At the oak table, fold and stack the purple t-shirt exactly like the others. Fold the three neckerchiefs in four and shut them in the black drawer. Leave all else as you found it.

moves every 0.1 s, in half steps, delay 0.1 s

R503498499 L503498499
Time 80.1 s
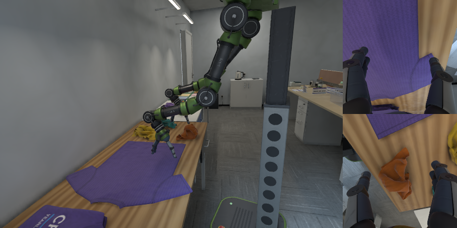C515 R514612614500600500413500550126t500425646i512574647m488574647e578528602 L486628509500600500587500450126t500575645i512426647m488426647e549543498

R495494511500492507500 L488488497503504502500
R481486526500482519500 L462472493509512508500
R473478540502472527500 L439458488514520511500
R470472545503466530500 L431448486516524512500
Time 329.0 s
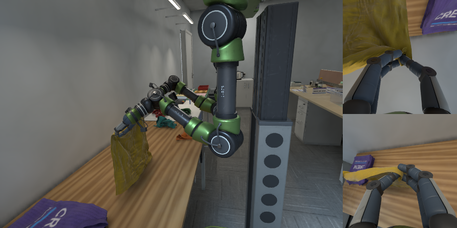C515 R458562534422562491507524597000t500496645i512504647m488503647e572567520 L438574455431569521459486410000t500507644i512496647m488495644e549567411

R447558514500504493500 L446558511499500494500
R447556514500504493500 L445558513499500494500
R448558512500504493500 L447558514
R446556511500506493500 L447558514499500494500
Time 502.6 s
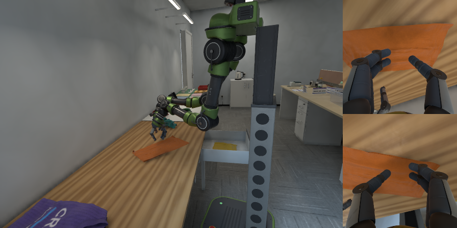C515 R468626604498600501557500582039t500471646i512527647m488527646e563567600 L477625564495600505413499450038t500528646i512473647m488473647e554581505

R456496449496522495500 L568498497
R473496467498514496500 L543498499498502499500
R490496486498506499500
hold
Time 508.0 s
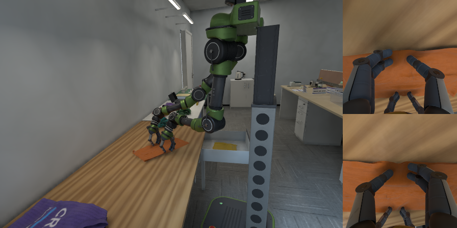C515 R463649596502600498566500575027t500478646i512524646m488521646e551557599 L488649563497600505412500452027t500522646i512477646m488479647e558582501

Rt500505500i500496501m500495500 Lt500495500i500504501m500505500
Rt500505500m500495500 Lt500495500i500504501m500505500
Rt500505500i500496501m500495500 Lt500495500i500504501m500505500
R506508499t500505500i500496500m500495500 Lt500495500i500504500m500505500
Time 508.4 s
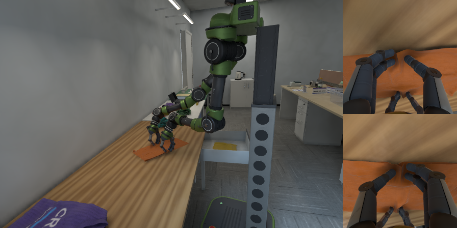C515 R463649596502600498566500575017t500484646i512521646m488516647e551557599 L488649563497600505412500452016t500516646i512481646m488485647e558582501

Rt500505500i500496500m500495500 Lt500495500i500504500m500505500
Rt500505500i500496500m500495500 Lt500495500i500504501m500505500
R506506499t500506500m500495500 Lt500495500i500504501m500505500
Rt500506500i500496501m500495500 Lt500494500i500504501m500506500
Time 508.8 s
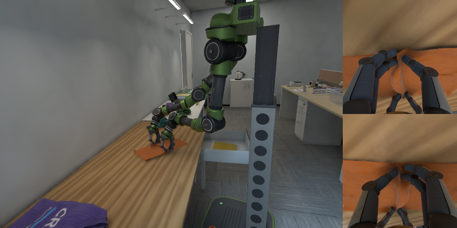C515 R462649596502600498566500575007t500489646i512517646m488510647e551557599 L488649563497600505412499452007t500512646i512486646m488490647e558582501

Rt500505500i500497501m500495500 Lt500494500i500505501m500506500
R507508500t500506500i500496501m500494500 Lt500494499i500505500m500506499
Rt500501499i500495500m500493499 Lt500498499i500506500m500507499
Ri500494500m500498499 L504508498498500499500i500507500m500503499
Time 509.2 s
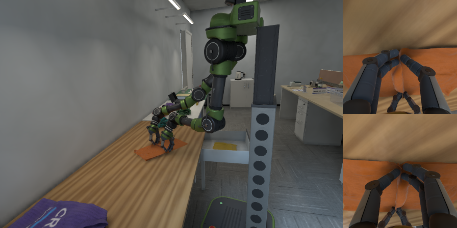C515 R463649596502600498566501575002t500492647i512514647m488509648e551557599 L488649563496600505412499452001t500510647i512490647m488492648e558582501

R506508499i500493499 Li500507499
Ri500497500 Li500504499
R504508498t500511495i500494497m500491496 Lt500488495i500507497m500510496
Rt500519490i500488494m500485493 Lt500480490i500513493m500517492
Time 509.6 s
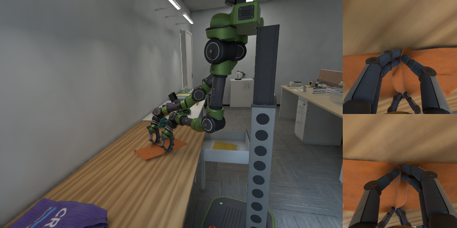C515 R463649596502600498566500575000t500491646i512510646m488508647e551557599 L488649563497600504412499452000t500511647i512494647m488493648e558582502

Rt500525486i500483492m500480490 Lt500474485i500518490m500522489
hold
Rt500522487
hold
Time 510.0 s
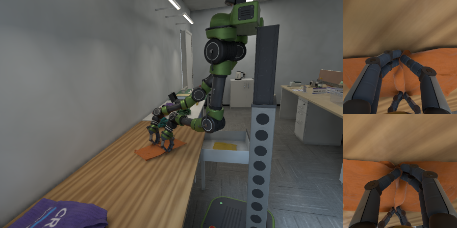C515 R463649596502600498566500575000t500494645i512510646m488506646e551557599 L488649563497600505412499452000t500509646i512495646m488494647e558582501

hold
L502508497
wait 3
R503508499
hold
hold
R506508499
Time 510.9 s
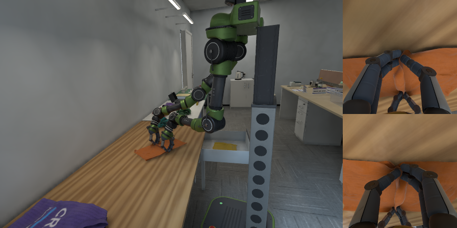C515 R463649596502600498566500575000t500494645i512510646m488507646e551557599 L488649563497600505412499452000t500509646i512495646m488494647e558582501

hold
hold
hold
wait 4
R503486499500500500500 L501486498500500500500
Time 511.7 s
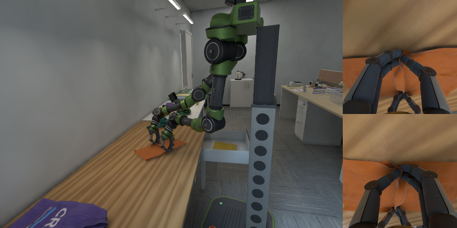C515 R463649596502600498566500575000t500494645i512510646m488506646e551557599 L488649563497600505412499452000t500509646i512495646m488494647e558582501

R502464501502502501500 L500464500502502501500
R501442503 L499442502502502504500
R503432502 L499432502504504505500
R503430502502502501500 L502430501
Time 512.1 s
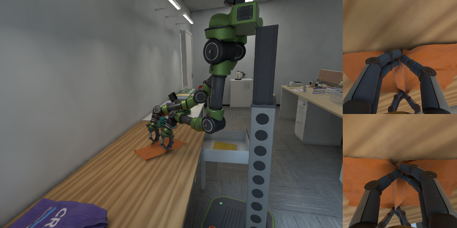C515 R463642596502600498567500574000t500494644i512508645m488506646e556562598 L488642564495600506412499453000t500509646i512495646m488495647e559582500

R502434501503502502500 L502436501503504502500
R501454503 L502456501
L500478500502502501500
R502494501500500500500
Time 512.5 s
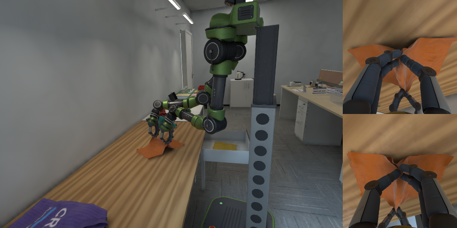C515 R463633596501600500567500574000t500494644i512508645m488506646e559564598 L488633564494600508411498455000t500509646i512495646m488495647e559582499

hold
hold
R503498499
R500484500 L502486501
R499460502 L501460506502500504500
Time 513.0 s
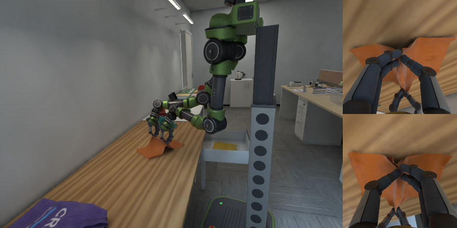C515 R463633596501600500567500574000t500494644i512508645m488506646e559564598 L488633564494600508411498455000t500509646i512495646m488495647e559582499

R496438502501502503500 L500438507504502505500
R499430502 L501430506504502505500
R501430503503502502500 L501432503502504504500
R499432502 L501432503502504504500
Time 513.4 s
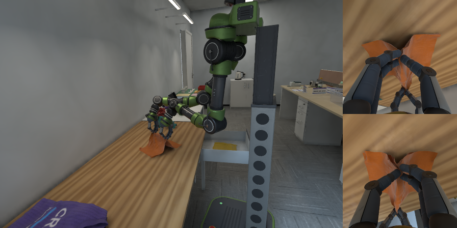C515 R462622597499600500568500573000t500494644i512508645m488506646e560565598 L487622565492599510410497456000t500509646i512495646m488495647e559582499

R499432502503502502500 L498434503502504504500
R499432502 L498434503505504503500
R499432502 L498434503
R499434502502502501500 L499432502504502505500
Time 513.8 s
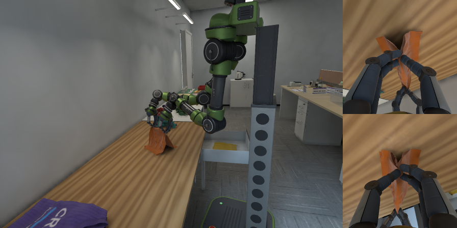C515 R461611597498600502569500573000t500494644i512508645m488506646e560565598 L487611566490599512409496458000t500509646i512495646m488495647e558582500

R501434503 L501432503504502505500
R501434503503502502500 L500432504504504505500
R501432503 L500432504
R499432502 L498434503502504504500
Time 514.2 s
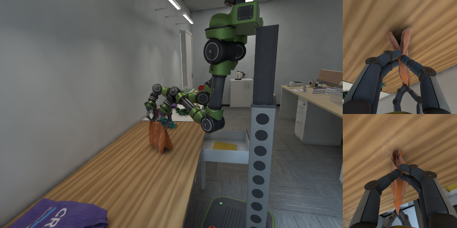C515 R461599598497600503570500572000t500494644i512508645m488506646e558564598 L486599566488598515409495460000t500509646i512495646m488495647e557581503

R499444502502502501500 L499446502
L500466500
R503486499
hold
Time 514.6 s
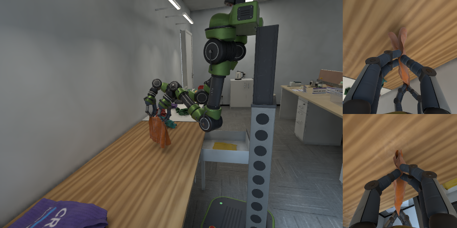C515 R461592598497600504570500571000t500494644i512508645m488506646e557562598 L486592567487598515408494461000t500509646i512495646m488495647e555581505

hold
hold
hold
hold
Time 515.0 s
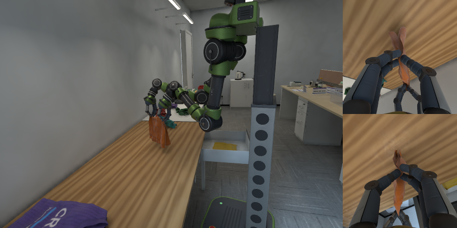C515 R461592598497600504570499571000t500494644i512508645m488506646e557562598 L486592566487598515408494461000t500509646i512495646m488495647e555581505

hold
hold
L503498499502500501500
hold
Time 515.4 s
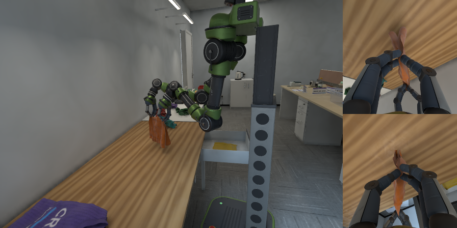C515 R461592598497600504570499571000t500494644i512508645m488506646e557562598 L486592567487598516408494461000t500509646i512495646m488495647e555581505

hold
hold
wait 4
B498499498
B493495489
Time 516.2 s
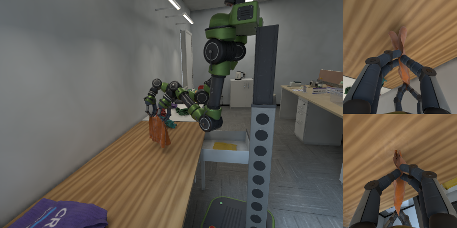C515 R461593599497600504570499571000t500494644i512508645m488506646e557562598 L486592567487598516408494461000t500509646i512495646m488495647e556581505

B484490476
B475484463
B467479452
B460475442
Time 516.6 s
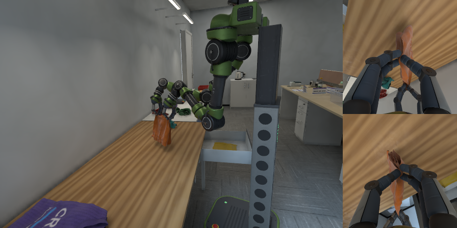C515 R479593614498600504577499564000t500494644i512508645m488506646e576563604 L501593580489598518405494470000t500509646i512495646m488495647e565581511

B454473434
B450471428
Rt500521488 B448470425
B448470424
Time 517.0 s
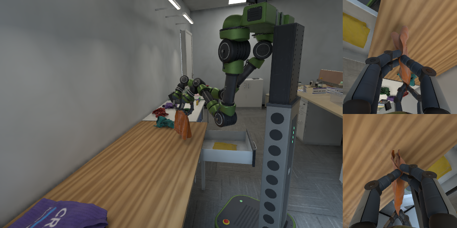C515 R525592640498600504589500546000t500494644i512508645m488506646e616563609 L539592602492598519401494491000t500509646i512495646m488495647e585581521

R501498498 B449471426
B452472430
B457474437
B464478446
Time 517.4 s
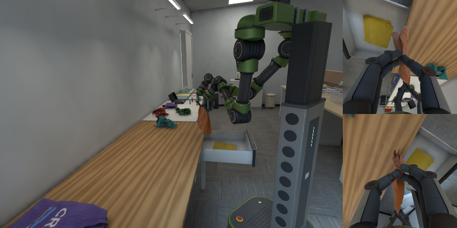C515 R574592656499600505596500526000t500494644i512508645m488506646e656562607 L579592615496598521401493512000t500509646i512495646m488495647e608581527

B471482457
B479487468
B488493482
hold
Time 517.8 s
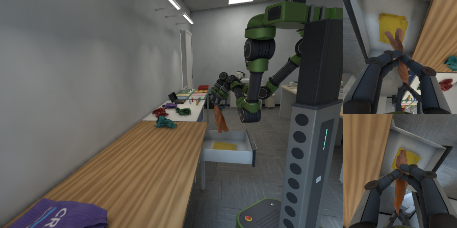C515 R598592659499600505599500517000t500495644i512508645m488506646e674562603 L599592619498598521403493522000t500509646i512495646m488495647e618581528

hold
hold
hold
hold
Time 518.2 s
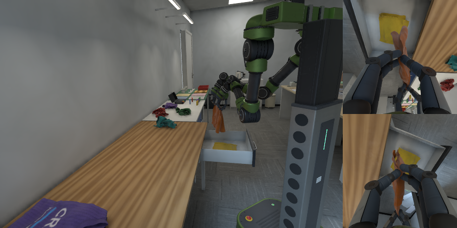C515 R596593660500600505599499517000t500495644i512508645m488506646e674562603 L597593619499598521403494522000t500509646i512495646m488495647e618581528

hold
hold
hold
hold
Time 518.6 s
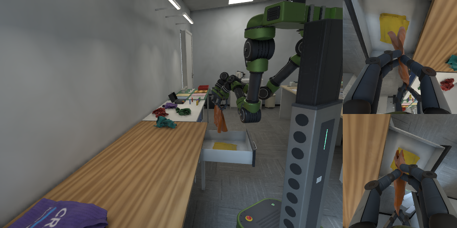C515 R597592659500600505599500517000t500495644i512508645m488506646e674562602 L598592619498598521403494522000t500509646i512495646m488495647e618581528

hold
hold
hold
hold
